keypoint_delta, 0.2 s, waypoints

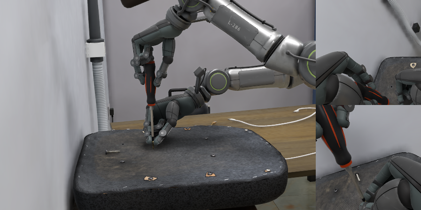R -31 408 1319, -31 64 -70, -93 -3 38, 0, tips 17 42 148, 20 63 149, 8 52 77, -12 49 68, -26 48 62. L -27 245 1313, -17 98 -8, 79 9 -60, 18, tips 17 -37 148, 28 -72 149, 8 -75 149, -12 -51 67, -26 -50 60. Camera 672, -1 23 97, 100 4 0

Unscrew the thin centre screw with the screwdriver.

R500500500504501499495501502t502510497i501492498m500501499r500502498l500500500 L498503502494498505513500483t503475492i498509497m499517492r500500499l501500500
